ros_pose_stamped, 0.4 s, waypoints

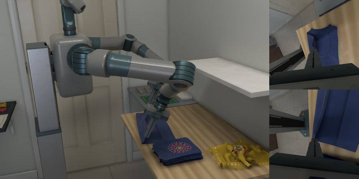R 386 -169 53, -41 12 -91, 87 -25 -42, 3. L 525 124 108, -41 11 -90, 87 -24 -43, 2. Base. Camera -137 -1486 764, 32 90 -30, 94 -35 -5
right_pose: {position: {x: 0.3859, y: -0.1687, z: 0.0527}, orientation: {x: -0.778, y: -0.589, z: 0.130, w: 0.175}}
right_gripper: {position: 0.0025}
left_pose: {position: {x: 0.5252, y: 0.1241, z: 0.1076}, orientation: {x: -0.776, y: -0.590, z: 0.134, w: 0.176}}
left_gripper: {position: 0.0024}
base: {forward: 0.0000, left: 0.0000, turn_left: 0.000}

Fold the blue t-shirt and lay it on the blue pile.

right_pose: {position: {x: 0.3974, y: -0.1718, z: 0.0390}, orientation: {x: -0.769, y: -0.582, z: 0.159, w: 0.211}}
right_gripper: {position: 0.0000}
left_pose: {position: {x: 0.5615, y: 0.1141, z: 0.0682}, orientation: {x: -0.767, y: -0.584, z: 0.160, w: 0.212}}
left_gripper: {position: 0.0000}
base: {forward: 0.0000, left: 0.0001, turn_left: 0.000}
